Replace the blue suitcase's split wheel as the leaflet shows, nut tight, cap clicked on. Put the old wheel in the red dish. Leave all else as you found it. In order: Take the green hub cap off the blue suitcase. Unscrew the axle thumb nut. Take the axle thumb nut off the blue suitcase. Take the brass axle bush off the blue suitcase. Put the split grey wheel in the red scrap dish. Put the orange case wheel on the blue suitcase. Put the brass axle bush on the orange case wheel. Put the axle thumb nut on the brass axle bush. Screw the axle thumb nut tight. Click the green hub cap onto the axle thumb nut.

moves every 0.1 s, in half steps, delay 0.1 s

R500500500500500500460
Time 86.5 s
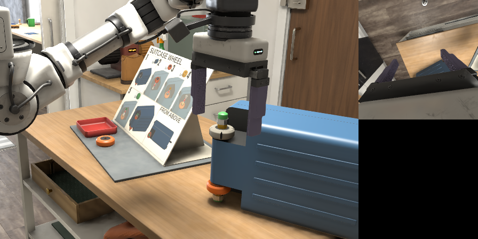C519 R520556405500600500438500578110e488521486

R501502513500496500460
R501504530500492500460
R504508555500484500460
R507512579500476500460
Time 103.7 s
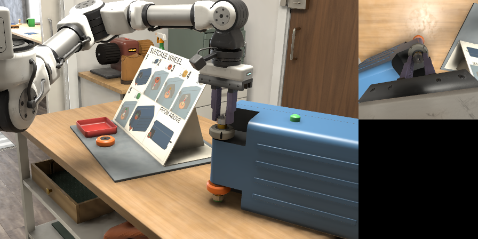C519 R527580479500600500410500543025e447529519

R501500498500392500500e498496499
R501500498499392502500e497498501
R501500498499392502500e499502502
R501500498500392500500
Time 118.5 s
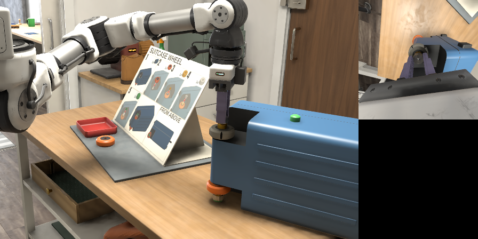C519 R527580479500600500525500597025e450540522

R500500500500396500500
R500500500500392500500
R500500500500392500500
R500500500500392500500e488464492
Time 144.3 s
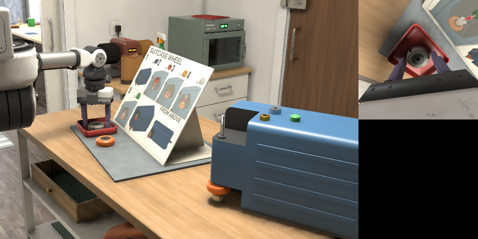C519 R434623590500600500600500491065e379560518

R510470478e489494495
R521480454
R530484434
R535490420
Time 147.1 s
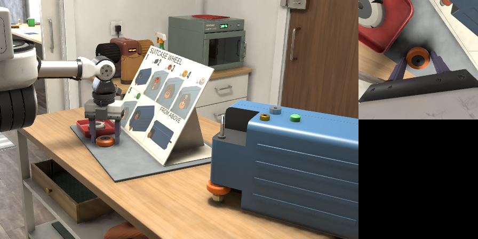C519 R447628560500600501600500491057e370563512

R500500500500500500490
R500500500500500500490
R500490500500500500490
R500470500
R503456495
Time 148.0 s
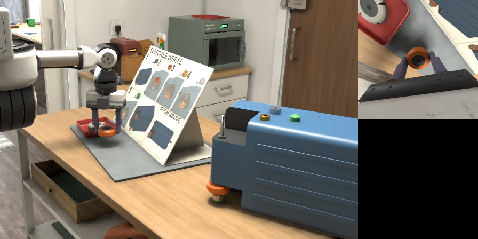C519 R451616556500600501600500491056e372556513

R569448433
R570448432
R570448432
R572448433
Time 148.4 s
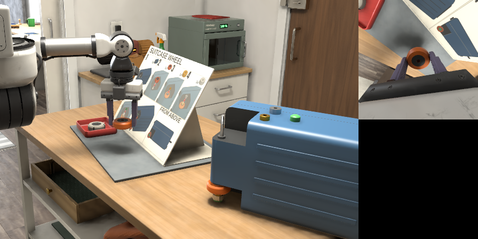C519 R466604541500600501600500491056e380550518

R572450433
R570450432
R570448432498500499500
R572448433
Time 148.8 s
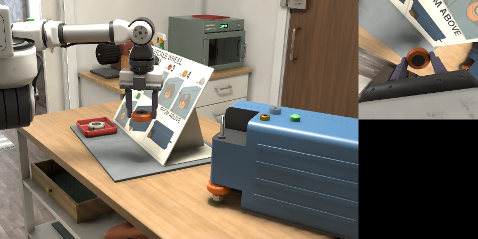C519 R481593525500600501600500491056e393542522

R572448433
R572450433e580470510
R571450430
R571452430
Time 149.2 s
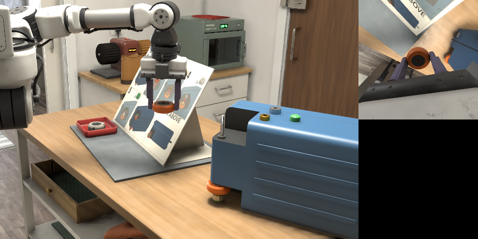C519 R497582510500600501600500491056e410534524

R573454431
R574458429
R575462428
R573472431
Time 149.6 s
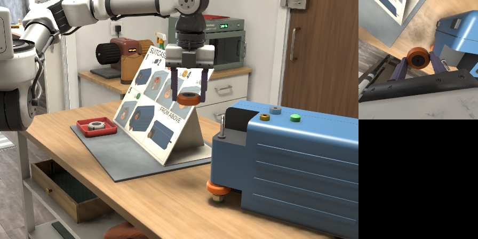C519 R512572494500600501600500491056e430526522

R568484435
R556498446
R539510464e547506491
R521520480
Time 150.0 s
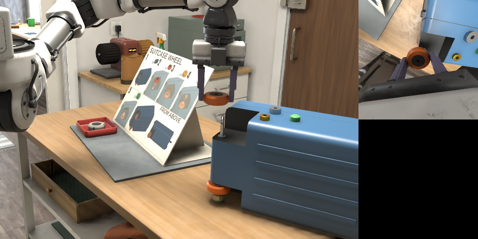C519 R526570481500600501600500491056e445523518

R507526493
R502520497
hold
R500502500
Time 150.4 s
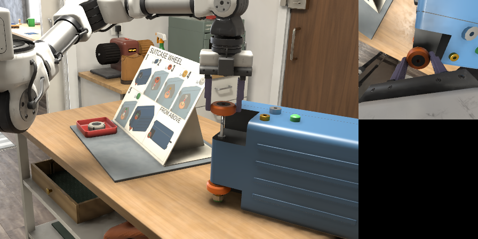C519 R527574479500600500600500491056e446525518

hold
R499500502499500502500
hold
hold
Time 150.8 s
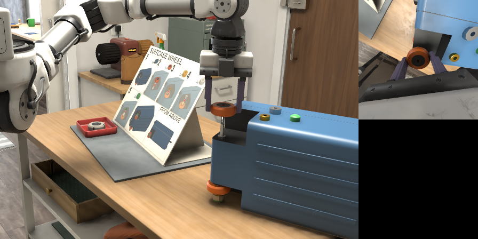C519 R527574479500600500600500491056e446525518

hold
R500502500
R500506500
R500510500
R500510500
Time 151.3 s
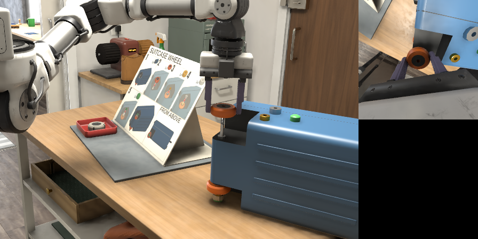C519 R527576479500600500600500491056e446526518

R500510500
R500510500
R500510500
R500510500
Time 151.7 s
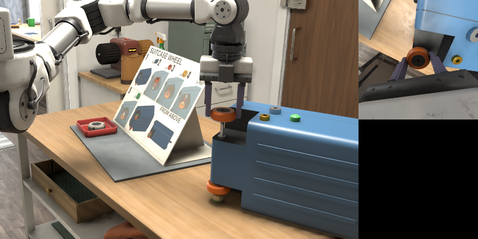C519 R527578479500600500600500491056e446527519

R500510500
R500510500
R500510500
R497508501
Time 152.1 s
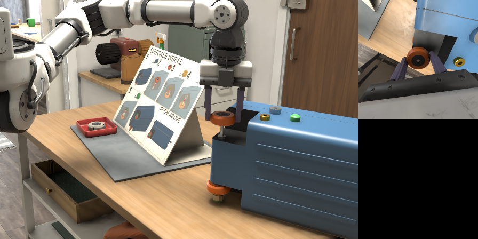C519 R527580479500600500600500491056e446528519

R494504498
R497502498
R501500498
R506500499
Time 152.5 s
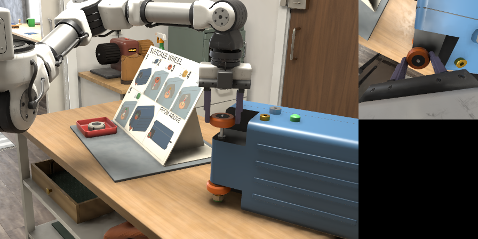C519 R527581479500600500600500491056e446528519

R502502501
R497502505
R496500502
R499500497
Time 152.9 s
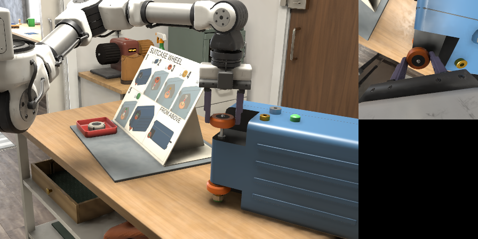C519 R527581479500600500600500491056e446528519

R502500494
R501500498
R502500504
R501502506
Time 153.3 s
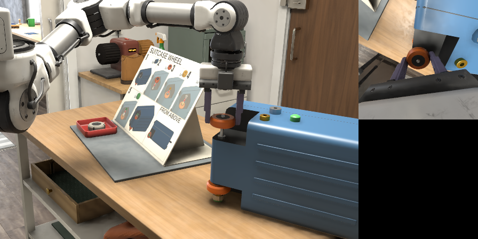C519 R527581479500600500600500491056e446528519

R499506502
R498510499
R498510499
R500510500
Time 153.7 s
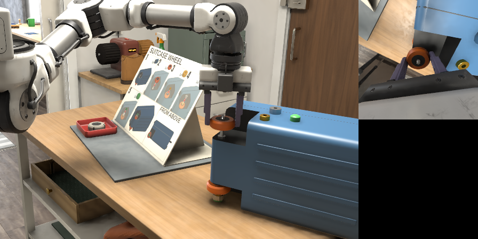C519 R527583479500600500600500491056e446529519

R500510500
R500510500
R500510500
R500508500
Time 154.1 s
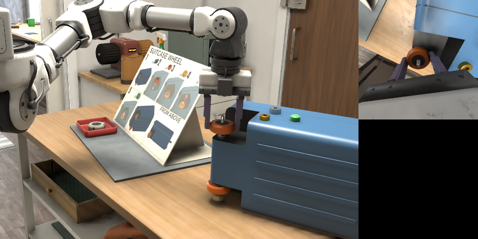C519 R527585479500600500600500491056e446530520

R500508500
R500510500
R500510500
R500508500
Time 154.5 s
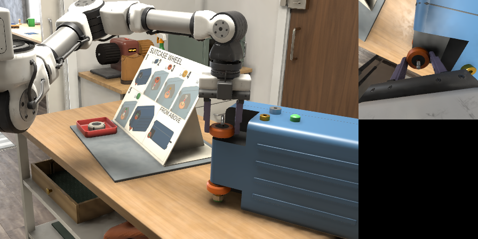C519 R527587479500600500600500491056e446530520

hold
hold
R500502500500500500510
hold
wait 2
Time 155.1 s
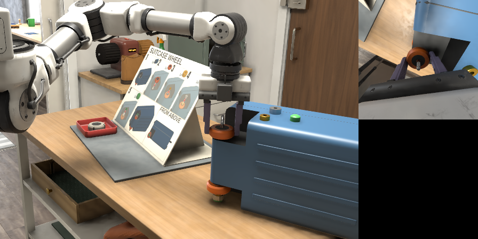C519 R527588479500600500600500491059e446530520

hold
hold
R500494500
R500480500
R500462500
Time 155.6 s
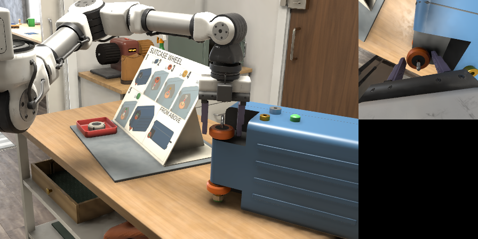C519 R527587479500600500600500491066e446530520

R500446500
R503440499
R509448497
R526460491
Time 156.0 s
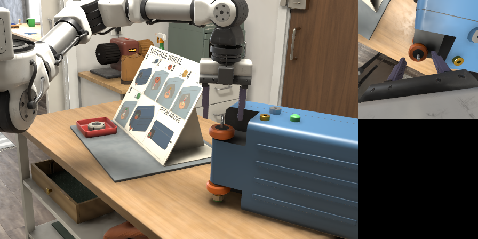C519 R528575479500600500600500491066e447524517

R549476485
R569488479e570502475
R579496476
R571500478
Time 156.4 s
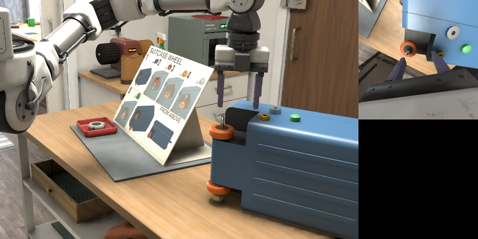C519 R539571475499600500600501491066e460524512

R552500484
R533500491
hold
hold
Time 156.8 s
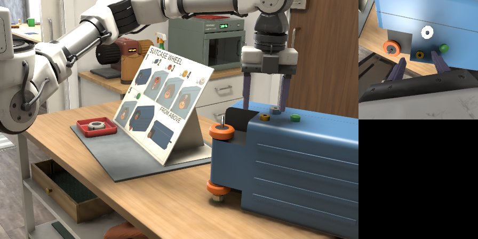C519 R549571472499600500600501491066e467524508

R500500500
hold
R500504500500500500471
R500514500
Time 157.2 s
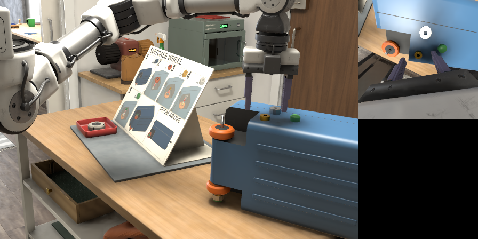C519 R549571472500600500600500491066e467524508

R500522500
R500522500
R500518500
hold
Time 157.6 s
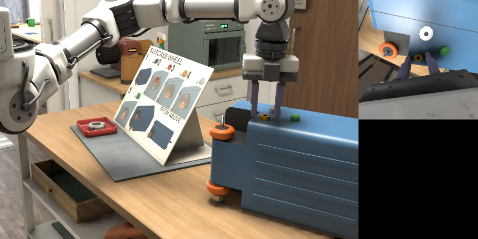C519 R549575472500600500600500491037e467526509

hold
R500500500
hold
R500500500501500498463
hold
R500500500500500500500
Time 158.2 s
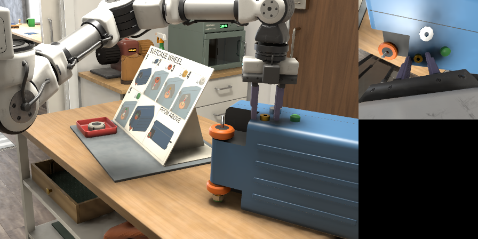C519 R549576472500600501600500491037e467526509

hold
hold
hold
R499494502
R493482503
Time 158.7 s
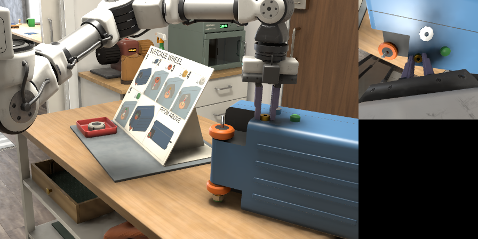C519 R549576472500600500600500491020e467526509

R479474505
R458478513
R436486520
R423494525
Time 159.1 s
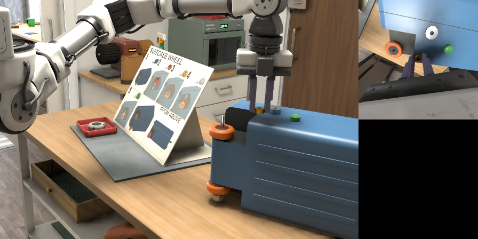C519 R543571474500600501600500491020e459523512

R427502523
R446508516
R466514508
R481520507
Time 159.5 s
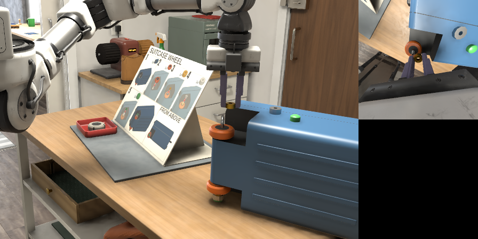C519 R529572479500600500600500491020e447523517

R491518503
R496510502
Re499508504
hold
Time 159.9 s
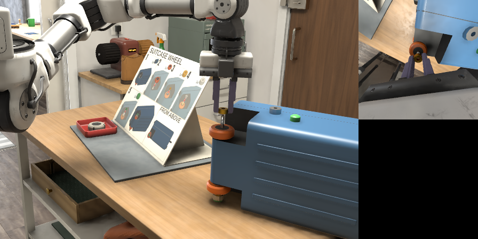C519 R527575479500600500600500491020e446525518

hold
hold
R500502500
R501506498
R501510498
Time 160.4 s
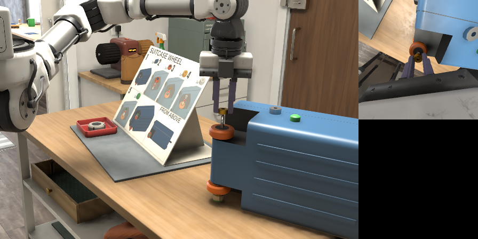C519 R527575479500600500600500491020e446525518

R500510500
R499510502
R500510500
R500510500
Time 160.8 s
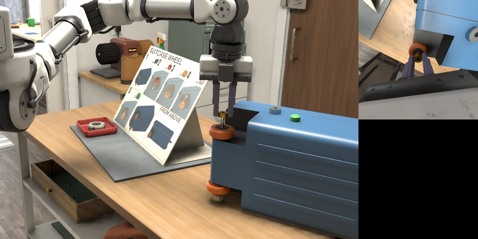C519 R527578479500600500600500491020e446526519

R500510500
R500510500
R500510500
R500510500
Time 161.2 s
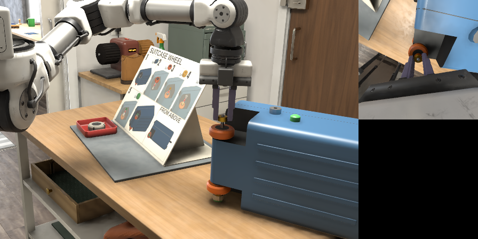C519 R527580479500600500600500491020e446527519

R498510499
R496506499
R496502499
R501502498
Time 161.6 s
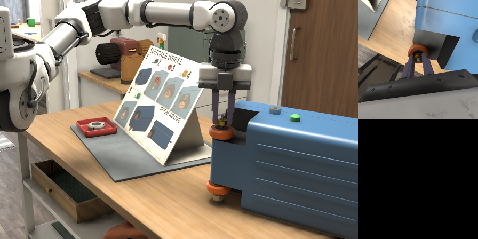C519 R527581479500600500600500491020e446528519

R506502499
R504502501
R498502503
R495500504
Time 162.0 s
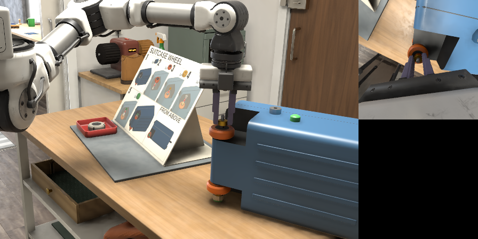C519 R527582479500600500600500491020e446528519

R498500499
R501500496
R501500498
R502500504
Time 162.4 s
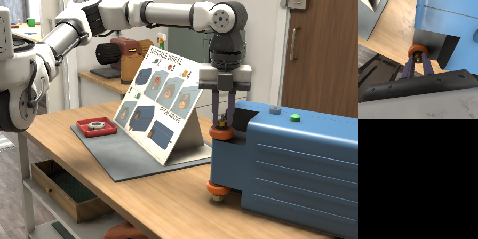C519 R527582479500600501600500491020e446528519

R503502507
R499504502
R500508500
R500510500
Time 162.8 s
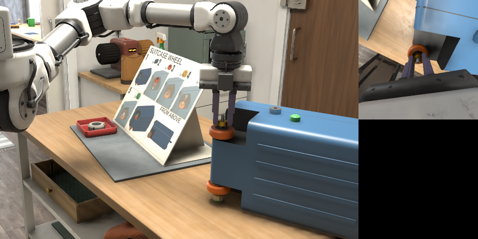C519 R527582479500600500600500491020e446528519

R500506500
hold
hold
R500500500500500500515
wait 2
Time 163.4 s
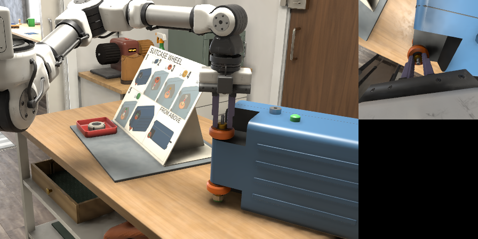C519 R527583479500600500600500491020e446528519

hold
hold
hold
R500494500
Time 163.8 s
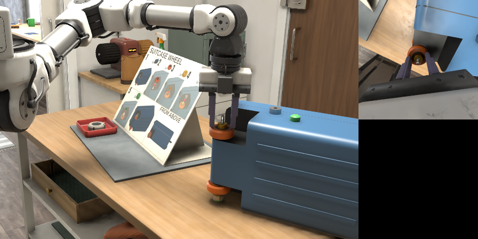C519 R527583479500600500600500491035e446528519

R500480500
R500464500
R503452499
R513452502
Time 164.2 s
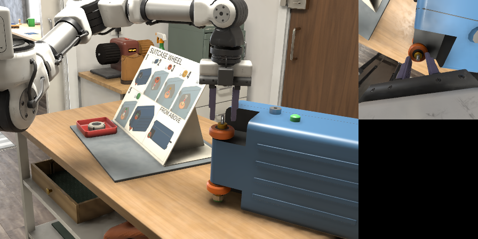C519 R528576479500600500600500491035e446525518

R536464507
R557478512
R579490515
R589498514
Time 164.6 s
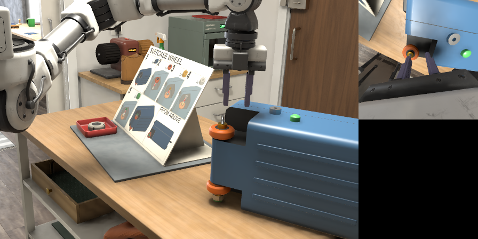C519 R539570481500600500600500491035e456524514

R588502516
R576502515
R555502511
R534500506
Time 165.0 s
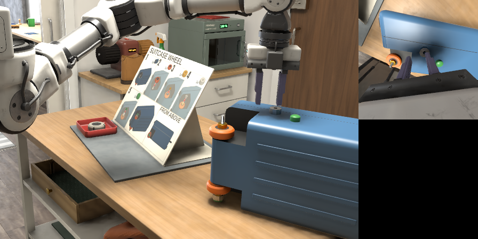C519 R556571483500600500600500491035e469526507

R515500503
hold
hold
hold
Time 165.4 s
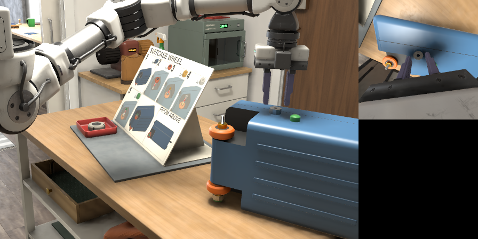C519 R558571484500600500600500491035e471526506

R502510501
R501520503
R501524503
R500520500
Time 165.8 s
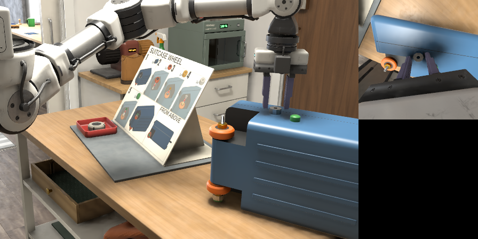C519 R558574484500600500600500491035e471528507

R500512500
hold
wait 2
R500500500500500500464
hold
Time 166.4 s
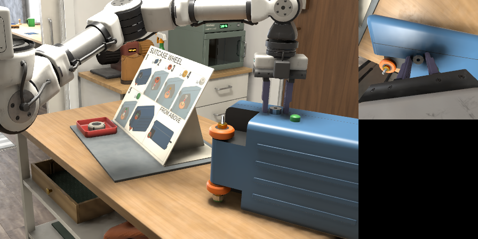C519 R558576484500600500600500491035e471528507

hold
hold
hold
hold
R498492499
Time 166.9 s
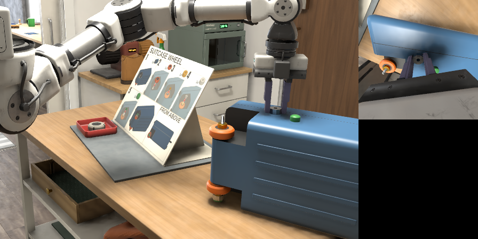C519 R558576484500600500600500491026e471528507

R494480498e497498501
R479474495
R457478493
R433486489
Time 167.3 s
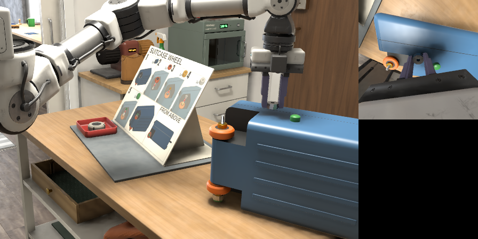C519 R553571483500600501600500491026e467526509

R415494483
R410498483
R418500486
R436504488
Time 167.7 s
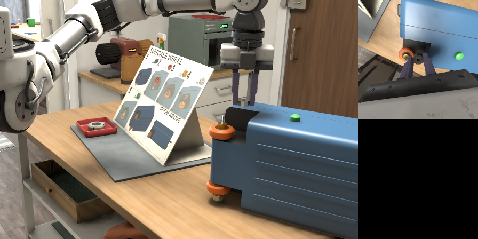C519 R534571480501600501600499491026e451523516

R458510491
R475516495
R486520495
R492516497
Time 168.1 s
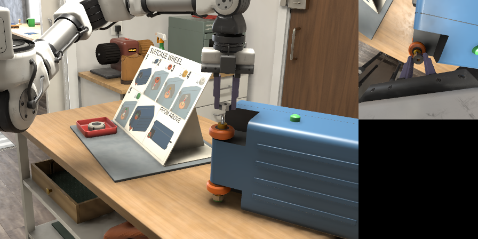C519 R528574479500600500600500491026e446524518

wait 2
R500500500
hold
R499502502
R499504502
R502506501
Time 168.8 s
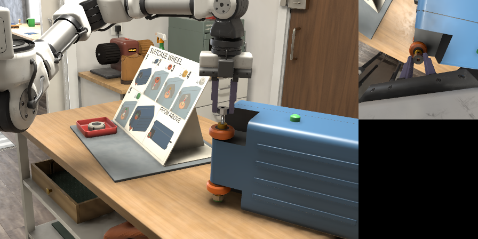C519 R527575479500600500600500491026e445525518

R502508501
R500510500
R500510500
R500512500
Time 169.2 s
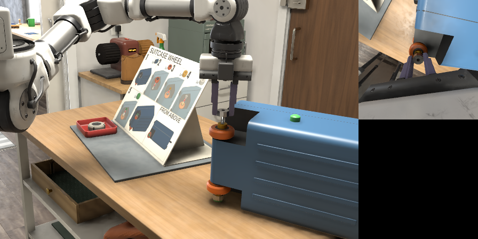C519 R527577479500600500600500491026e446525518

R500510500
R500510500
R499510502
R499508502
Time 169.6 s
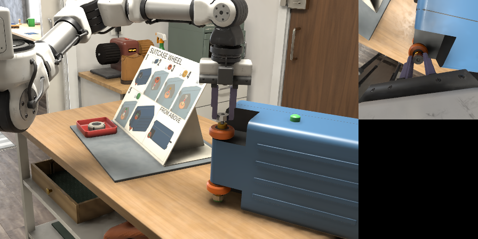C519 R527579479500600500600500491026e446526519

hold
hold
R499504502500546500500
R499504502500592500500e509538511
